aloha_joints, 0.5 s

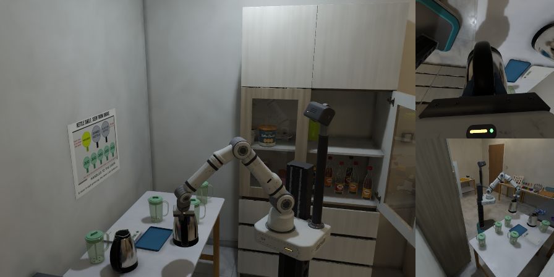R joints 36 32 100 -27 56 119, 437 -380 310, -29 -26 -92, 66 -75 0, 33. Torso joints 600. Base. Camera 1633 817 1255, -73 -63 -27, -65 76 -1
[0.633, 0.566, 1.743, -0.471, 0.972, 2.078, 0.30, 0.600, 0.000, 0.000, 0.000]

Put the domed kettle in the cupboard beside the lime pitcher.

[0.754, 0.259, 2.027, -0.529, 0.887, 1.801, 0.01, 0.600, 0.000, 0.000, 0.000]
